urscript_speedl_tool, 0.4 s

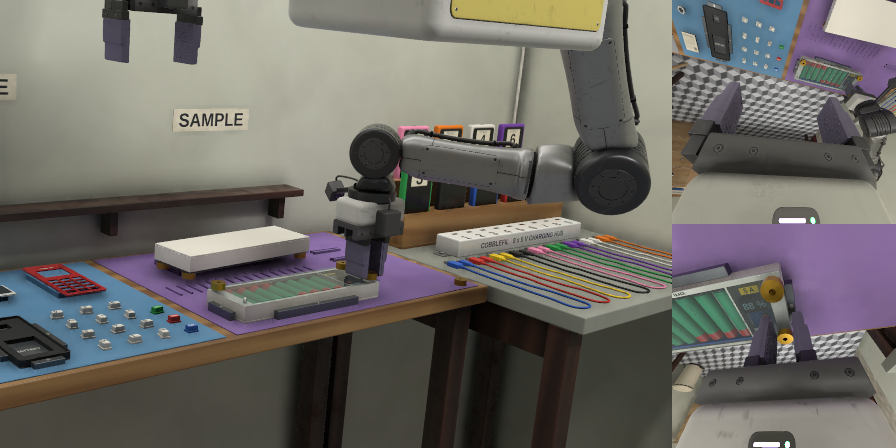R 75 364 1338, 0 100 0, 74 0 67, 22. L -225 73 1200, 0 100 0, 68 0 73, 94. Base. Camera 405, 2 22 98, 100 -9 0

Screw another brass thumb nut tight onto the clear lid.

speedl(in_tool([-0.049, -0.012, 0.001, 0.00, 0.00, 0.00]), a=5) # right
rq_move(196) # right
speedl(in_tool([0.000, 0.000, 0.000, 0.00, 0.00, 0.00]), a=5) # left
rq_move(0) # left
set_base([0.000, 0.000, 0.000])
